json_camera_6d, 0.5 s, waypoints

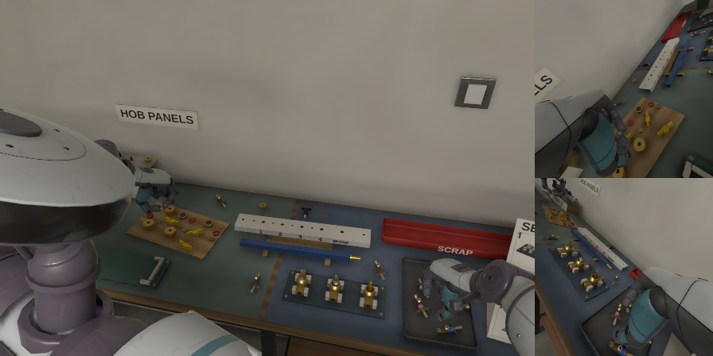R 398 295 1029, -5 75 66, -19 -66 73, 28, tips 21 24 153, 22 91 155, 9 54 93. L -318 92 1299, 3 80 60, -74 42 -53, 2, tips 24 -41 133, 27 -72 135, 9 -56 78. Base. Camera 954, -3 -81 -59
{"right": {"position": [0.398, 0.295, 1.029], "rotation": [-0.981, 0.086, -0.177, -0.189, -0.657, 0.730], "gripper": 0.028, "thumb": [0.021, 0.024, 0.153], "index": [0.022, 0.091, 0.155], "middle": [0.009, 0.054, 0.093]}, "left": {"position": [-0.318, 0.092, 1.299], "rotation": [0.677, 0.421, -0.603, -0.735, 0.422, -0.531], "gripper": 0.002, "thumb": [0.024, -0.041, 0.133], "index": [0.027, -0.072, 0.135], "middle": [0.009, -0.056, 0.078]}, "base": [0.000, 0.000, 0.000]}

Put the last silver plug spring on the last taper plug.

{"right": {"position": [0.398, 0.294, 1.028], "rotation": [-0.981, 0.086, -0.176, -0.189, -0.658, 0.729], "gripper": 0.027, "thumb": [0.021, 0.025, 0.153], "index": [0.022, 0.091, 0.155], "middle": [0.009, 0.055, 0.093]}, "left": {"position": [-0.135, 0.132, 1.234], "rotation": [0.515, 0.498, -0.698, -0.857, 0.334, -0.393], "gripper": 0.000, "thumb": [0.024, -0.047, 0.131], "index": [0.027, -0.066, 0.133], "middle": [0.009, -0.056, 0.078]}, "base": [0.000, 0.000, 0.000]}
